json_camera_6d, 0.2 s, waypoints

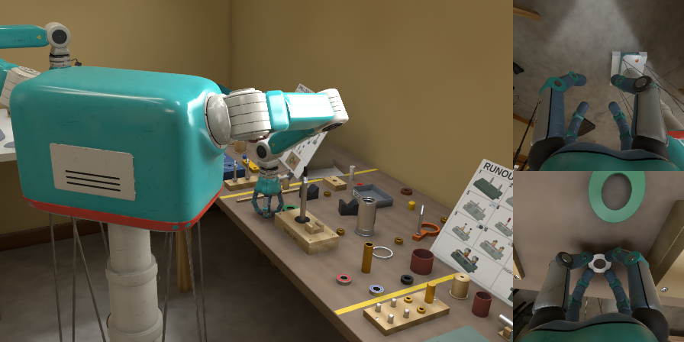R 33 130 1692, -3 92 39, -16 38 -91, 27, tips 0 -19 124, 21 0 123, 0 21 123, -19 0 123. L -585 -198 1623, -3 92 39, 87 -17 46, 50, tips 0 32 123, 32 0 123, 0 -31 123, -32 0 123. Base. Camera 771, 3 -93 -38
{"right": {"position": [0.033, 0.130, 1.692], "rotation": [0.987, 0.092, -0.134, -0.159, 0.379, -0.912], "gripper": 0.027, "thumb": [0.000, -0.019, 0.124], "index": [0.021, 0.000, 0.123], "middle": [0.000, 0.021, 0.123], "ring": [-0.019, 0.000, 0.123]}, "left": {"position": [-0.585, -0.198, 1.623], "rotation": [-0.493, -0.350, 0.796, 0.869, -0.171, 0.464], "gripper": 0.050, "thumb": [0.000, 0.032, 0.123], "index": [0.032, 0.000, 0.123], "middle": [0.000, -0.031, 0.123], "ring": [-0.032, 0.000, 0.123]}, "base": [0.000, 0.000, 0.000]}

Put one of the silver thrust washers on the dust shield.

{"right": {"position": [0.034, 0.138, 1.691], "rotation": [0.987, 0.094, -0.133, -0.159, 0.370, -0.915], "gripper": 0.011, "thumb": [0.000, -0.016, 0.122], "index": [0.017, 0.000, 0.121], "middle": [0.000, 0.017, 0.121], "ring": [-0.014, 0.000, 0.121]}, "left": {"position": [-0.584, -0.199, 1.623], "rotation": [-0.493, -0.350, 0.796, 0.869, -0.171, 0.464], "gripper": 0.050, "thumb": [0.000, 0.031, 0.124], "index": [0.031, 0.000, 0.123], "middle": [0.000, -0.032, 0.123], "ring": [-0.031, 0.000, 0.123]}, "base": [0.000, 0.000, 0.000]}
